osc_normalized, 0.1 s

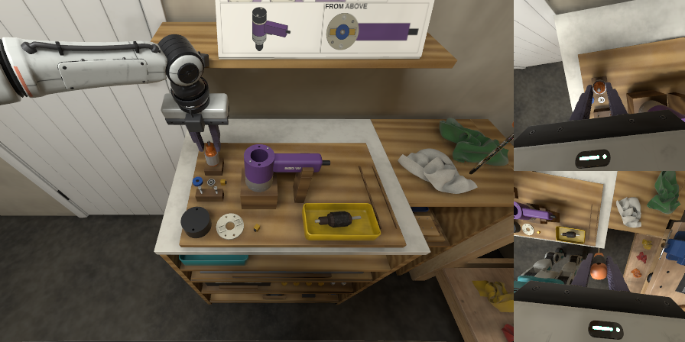R 403 -373 391, 0 0 -100, 0 -100 0, 33. L 576 125 119, 21 0 -98, 0 -100 0, 32. Base. Head 0 52. Camera 145 0 562, 62 0 -79, 0 -100 0

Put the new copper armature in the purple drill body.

[0.000, 0.000, 0.000, 0.000, 0.000, 0.000, 1.00, 0.000, 0.000, 0.000, 0.000, 0.000, 0.000, 0.99, 0.000, 0.000, 0.000, 0.000, 0.000]
